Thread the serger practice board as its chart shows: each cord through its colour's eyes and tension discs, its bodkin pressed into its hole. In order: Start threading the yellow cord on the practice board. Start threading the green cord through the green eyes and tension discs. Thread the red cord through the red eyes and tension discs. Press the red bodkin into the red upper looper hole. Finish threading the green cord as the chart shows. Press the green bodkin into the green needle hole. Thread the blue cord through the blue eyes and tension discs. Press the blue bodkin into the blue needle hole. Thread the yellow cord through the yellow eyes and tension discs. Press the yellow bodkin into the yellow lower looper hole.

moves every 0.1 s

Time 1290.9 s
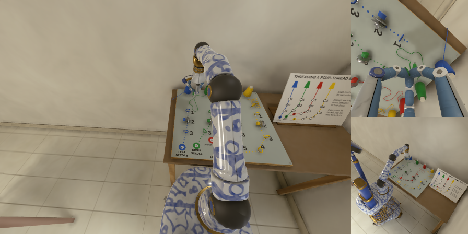C551 R540633400500600500504500600000t500492632i507504634m494503634e540563319 E507551

E629498
E646498
E660497
E670497
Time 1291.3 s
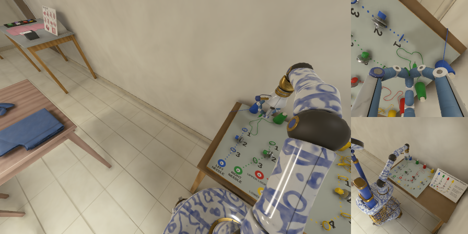C550 R630633346500600500560500580000t500492632i507504634m494503634e584564279 E542551

E678497
E681497
E681497
E677497
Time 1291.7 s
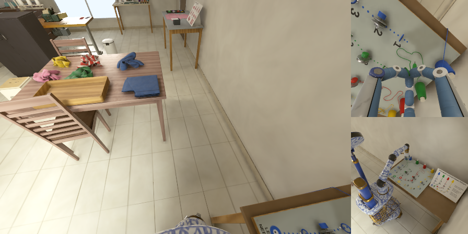C550 R675633218500600500599500514000t500492632i507504634m494503634e595564204 E587550

E669497
E658498
E644498
E626498
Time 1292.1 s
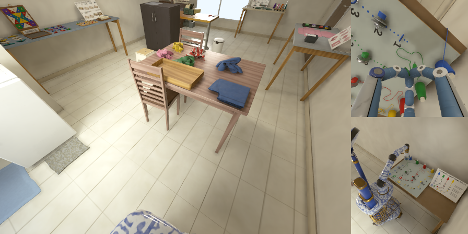C549 R625634106500600500584500446000t500492632i507504634m494503634e556564147 E628549

E606498
E584499
E560499
E535499
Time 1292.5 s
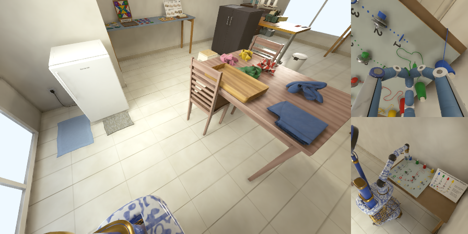C549 R566634065500600500555500417000t500492632i507504634m494503634e519564131 E651549

hold
hold
hold
hold
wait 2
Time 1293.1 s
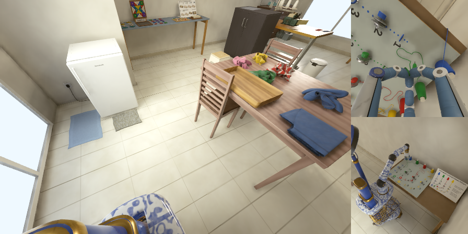C548 R556634062500600500550500414000t500492632i507504634m494503634e513564130 E655549

hold
E492501
E476501
E454501
E431501
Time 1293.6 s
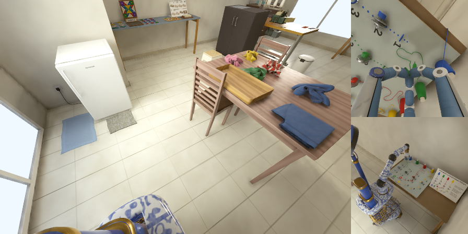C549 R570634067500600500558500418000t500492632i507504634m494503634e521564132 E650549

E408501
E387502
E368502
E351503
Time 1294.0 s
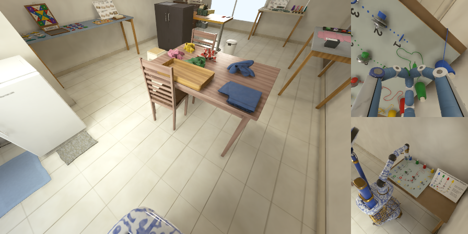C549 R634633115500600500588500452000t500492632i507504634m494503634e561564151 E624549

E338503
E328503
E321503
E318503
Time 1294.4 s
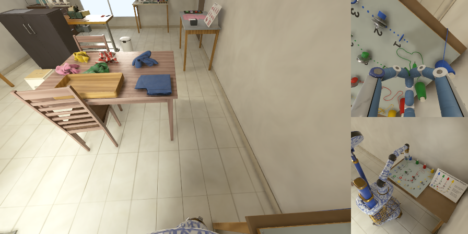C550 R675633234500600500597500523000t500492632i507504634m494503634e597564213 E582550

E319503
E324503
E333503
E345503
